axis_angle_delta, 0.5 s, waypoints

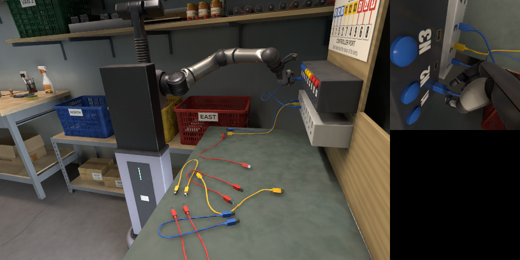R 197 -710 301, 78 -62 -12, -11 6 -99, 7, tips 8 28 103, 13 57 106, 5 37 56, -8 35 49. Base. Camera -978 -591 521, 87 30 -39, 29 -95 -7

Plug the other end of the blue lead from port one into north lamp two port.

position: -0.8 12.9 4.7; rotation: -0.17 0.02 0.99 0.4; gripper: 1.0; thumb: 0.4 -0.4 0.2; index: 0.0 -0.1 0.0; middle: 0.0 -0.1 0.7; ring: 0.0 -0.1 0.5
base: 0.0 0.0 0.0
